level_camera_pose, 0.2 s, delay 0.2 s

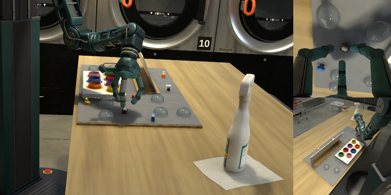R -38 496 1472, 0 100 0, 18 0 98, 44, tips 0 -30 152, 26 15 152, -26 15 153. Base. Camera 560, 2 31 95, 100 -8 0
R491624618500600500518500598044t500500500i500500500m500500500 B500500500

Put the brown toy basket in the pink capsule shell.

R491630618500600500517500599034t500505500i496498500m504497500
